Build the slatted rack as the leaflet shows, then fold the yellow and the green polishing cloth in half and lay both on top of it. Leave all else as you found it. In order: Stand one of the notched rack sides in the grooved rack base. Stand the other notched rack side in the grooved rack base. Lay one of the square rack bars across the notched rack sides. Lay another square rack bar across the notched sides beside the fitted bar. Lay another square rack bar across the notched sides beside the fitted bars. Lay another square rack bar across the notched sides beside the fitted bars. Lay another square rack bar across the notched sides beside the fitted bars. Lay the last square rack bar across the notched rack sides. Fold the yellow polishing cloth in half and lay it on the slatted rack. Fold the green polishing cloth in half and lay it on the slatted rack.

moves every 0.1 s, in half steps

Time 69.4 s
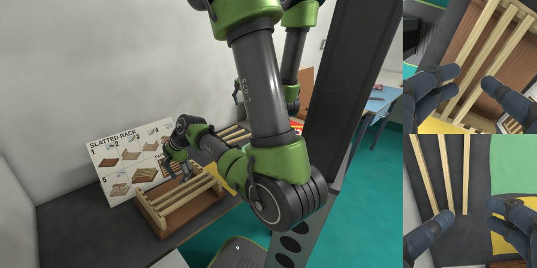C529 R553613538500600500562500422032t500475645i512524646m488524646e576575441 L474627397502600499410503544022t500520645i512482646m488482646e533563316

R491630504501510502500 L432402463502440504500
R491628504501510502500 L446420468500450504500
R491628504502510499500 L463448477499466503500
R493628503502510499500 L481470487
R493628503502510499500
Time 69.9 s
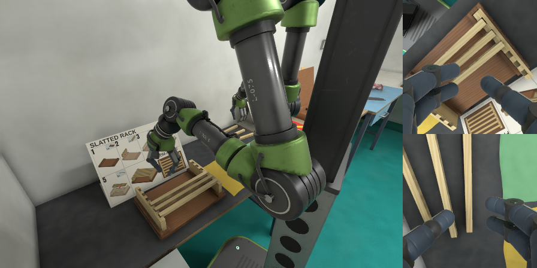C529 R551641539500600500556500417032t500475645i512524646m488524646e576575440 L464612391501600500401501513022t500520645i512481646m488481646e537564323

R493628503502510499500 L497496497
R492626501500508500500
R492622501500508500500
R495606502
R496584500
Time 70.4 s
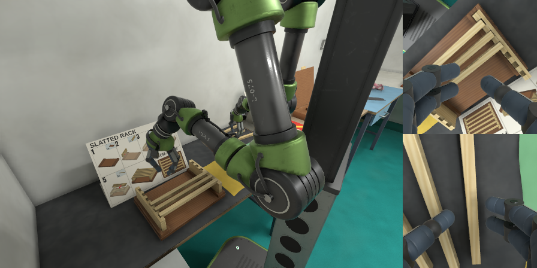C529 R549664540500600499552499415032t500475645i512524646m488524646e575575447 L464612391501600500401501513022t500520645i512481646m488481646e537565323

R498554501
R499530498502502499500
hold
R501502497
hold
hold
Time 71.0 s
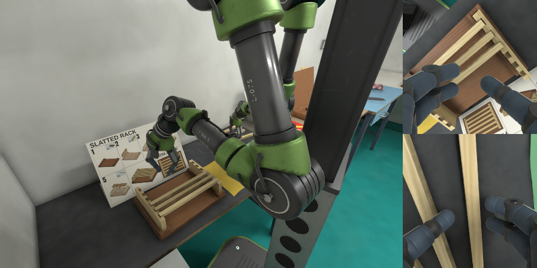C529 R549670540500600500551500414032t500475645i512524646m488524646e574575450 L464612391501600499401501513022t500520645i512481646m488481646e536565323

hold
hold
hold
R500500500
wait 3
R502500499
R500510496501500502500
R500520491t500502500i500497500m500497500
R500528491t500504499
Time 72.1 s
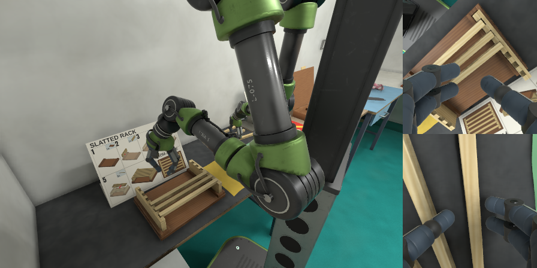C529 R549671540500600500551500414032t500475645i512524647m488524647e574575450 L464612391501600499401501513022t500520645i512481646m488481646e536565323

R500528496t500503500
R499522498t500505500i500495500m500495500
Rm500495500
Rt500504500i500495500m500495500
Rt500504500i500495500m500495500
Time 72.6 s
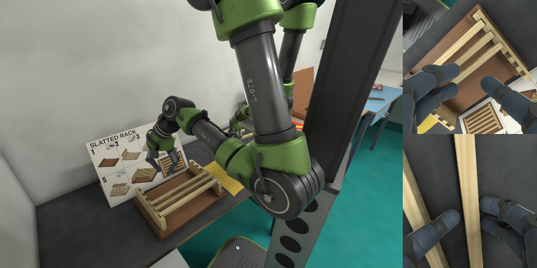C529 R549675540500600500551500414020t500481645i512518647m488518647e574575452 L464612391501600499401501513022t500520645i512481646m488481646e537565323

Rt500504500i500495500m500495500
Rt500504500i500495500m500495500
Rt500502500i500495500m500495500
Rt500503499i500498499m500498499
Rt500508497i500495498m500495498
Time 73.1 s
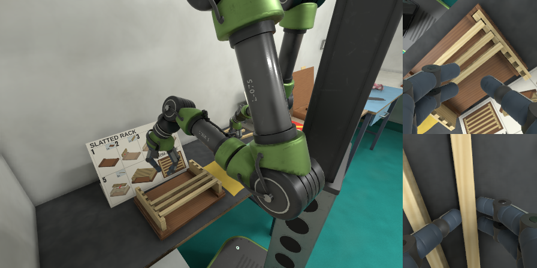C529 R549675540500600500551500414013t500484646i512514647m488514647e574575452 L464612391501600499401501513022t500520645i512481646m488481646e536565323

Rt500512494i500492496m500492496
Rt500513494i500491496m500491496
R502494499i500490496m500490496
R502472499t500511496
R501442497m500489496
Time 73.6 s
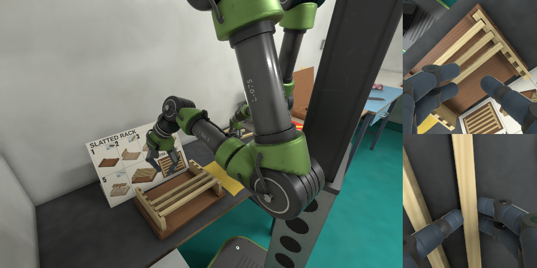C529 R549673540500600500551500414011t500486644i512514646m488514646e574575452 L464612391501600499401501513022t500520645i512481646m488481646e536565323

R501402497
R501370497
R502348499
R501340497
R499338494498496501500
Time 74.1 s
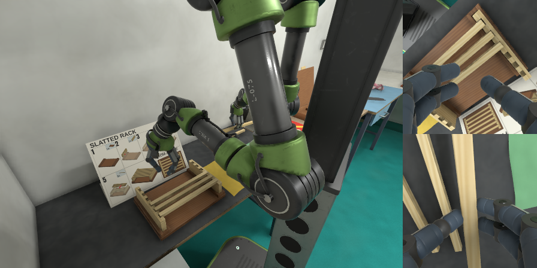C529 R549648540500600501551501414011t500486644i512514646m488513646e576575442 L464612391501600499401501513022t500520645i512481646m488481646e536565323

R494342487498490501500
R478360462498470501500
R459384433499448498500
R439422405499424498500
R427454388500410500500
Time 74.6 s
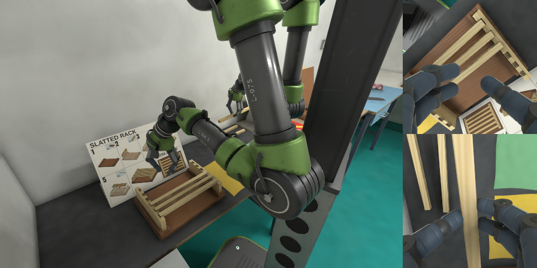C529 R542624530500600500573500431011t500486644i512514646m488513646e578575435 L464612391501600499401501513022t500520645i512481646m488481646e536565323

R421480380500402500500
R420492378501400502500
R418498377499400503500
R418502377498400501500
R418502377498398501500
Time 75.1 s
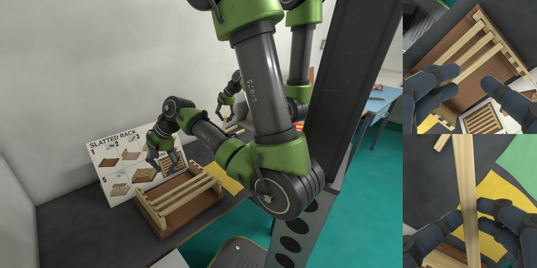C529 R527623506500600501600500490011t500486644i512514646m488513646e583573428 L464612391501600499401501513022t500520645i512481646m488481646e536565323

R418502377498398501500
R418502377499398503500
R417502375499398503500
R417502375498398501500
R417500375498400501500
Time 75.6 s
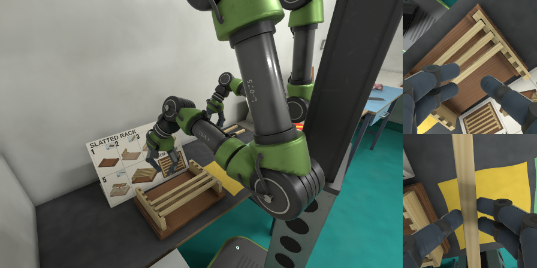C529 R511623483500600501584499555011t500486644i512514646m488513646e588573431 L464612391501600500401501513022t500520645i512481646m488481646e536565323

R417500375498400501500
R417502375498400501500
R417502375498398501500
R417502375498398501500
R412500375499400503500
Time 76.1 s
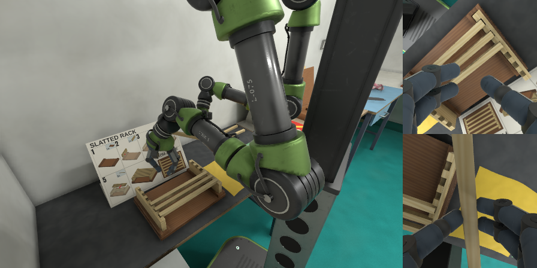C529 R495623459500600501531499595011t500486644i512514646m488513646e582575441 L464612391501600499401501513022t500520645i512481646m488481646e536565323

R405502378501402506500
R394502383502404514500
R388504388505408520500
R387508387505410520500
R395518385505412515500
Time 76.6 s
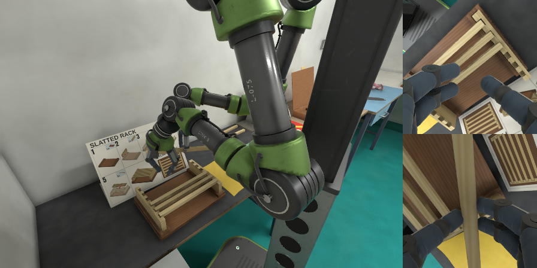C529 R475624437490599502470495595011t500486644i512514646m488513646e563574445 L464612391501600499401501513022t500520645i512481646m488481646e536565323

R415548391504418509500
R442580406503428501500
R481612434500450491500
R515624465501472484500
R534612487500488480500
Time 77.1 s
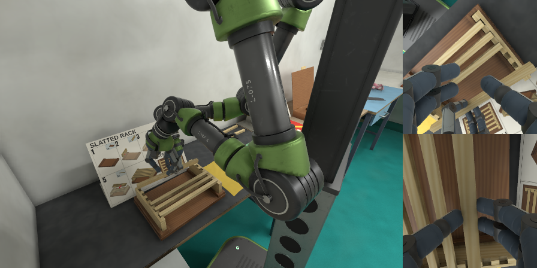C529 R467641423493600500436495577011t500486644i512514646m488513646e545570442 L464612391501600500401501513022t500520645i512481646m488481646e536565323

R539584498501496482500
R529550500
R518524501501500493500
hold
hold
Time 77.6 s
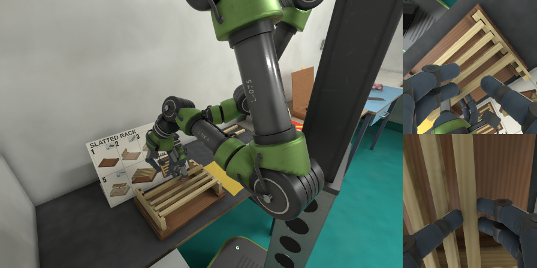C529 R471650423500600500435500576011t500486644i512514646m488513646e542569442 L464612391501600500401501513022t500520645i512481646m488481646e536565323

hold
Rt500510497i500489496
hold
hold
hold
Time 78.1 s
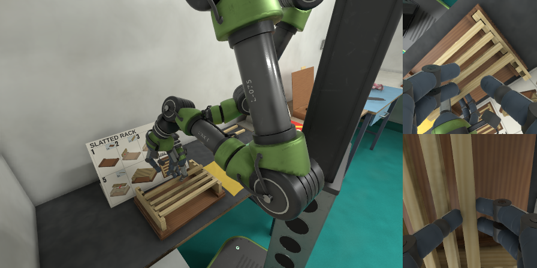C529 R471650423500600500435500576011t500485645i512513646m488513646e542569442 L464612391501600500401501513022t500520645i512481646m488481646e537565323

R504498500
hold
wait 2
R503500501498500501500
R500502504497500503500
R499506507495500509500
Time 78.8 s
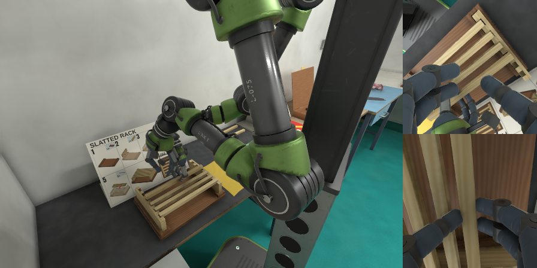C529 R471650423499600499435500576011t500485645i512513646m488513646e542569442 L464612391501600500401501513022t500520645i512481646m488481646e536565323

R498510505
R501512502496500506500
R504512498
R507512501500500500500
R509512505
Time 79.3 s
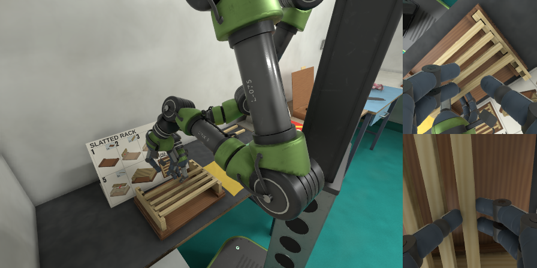C529 R471653423496600498435499576011t500485645i512513646m488513646e543569442 L464612391501600500401501513022t500520645i512481646m488481646e537565323

R507510506503500497500
R505508502505500496500
R502508499505498496500
R501508497
R499508498501500497500
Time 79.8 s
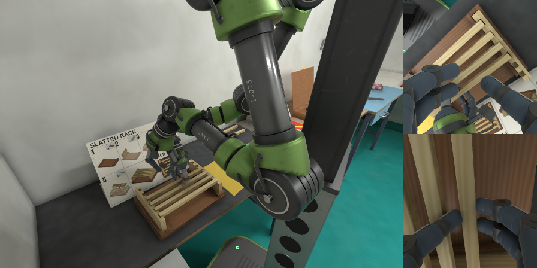C529 R471655424499600500435499576011t500485645i512513646m488513646e542569442 L464612391501600500401501513022t500520645i512481646m488481646e536565323

hold
hold
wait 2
Rt500506498i500494498m500495498
Rt500501500i500499500m500499500
Rt500499500i500501500m500501500
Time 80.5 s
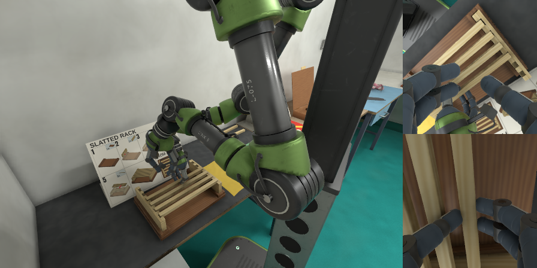C529 R471655424499600500435500576012t500485645i512513646m488513646e540568442 L464612391501600500401501513022t500520645i512481646m488481646e536565323

Rt500497500i500503500m500502500
Rt500496500i500504500m500504500
Rt500496500
Rt500495501
Rt500494501
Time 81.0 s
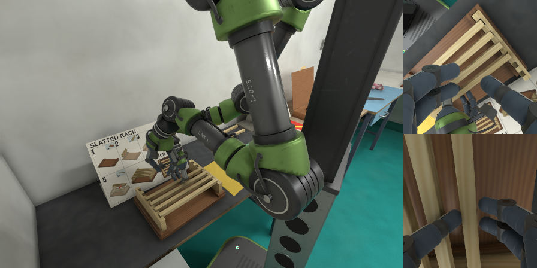C529 R471655424500600500435500576017t500484644i512518647m488517647e540568442 L464612391501600500401501513022t500520645i512481646m488481646e536565323

R504486500t500494501
R505460502501502502500t500493501
R514434516501512502500
R526412543501532502500t500497501
R543416575500556500500t500497500i500505500m500506500
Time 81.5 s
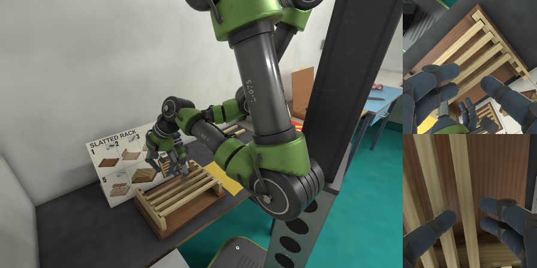C529 R472649425499600500437499578024t500477645i512518647m488518647e546570443 L464612391501600500401501513022t500520645i512481646m488481646e537565323

R560440607500578500500i500506500
R571466628500594500500
R579486640500602500500
R581494643500606500500
R581496643500606500500
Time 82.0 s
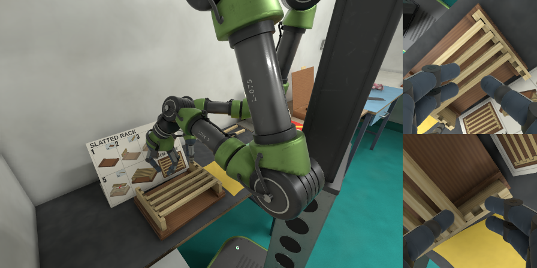C529 R483640446499600500486500599032t500475645i512524647m488524647e567575446 L464612391501600500401501513022t500520645i512481646m488481646e537565323

R581498643502606499500
R580498642502606499500
R580498642502606499500
R581500643502606499500
R579500644502608499500
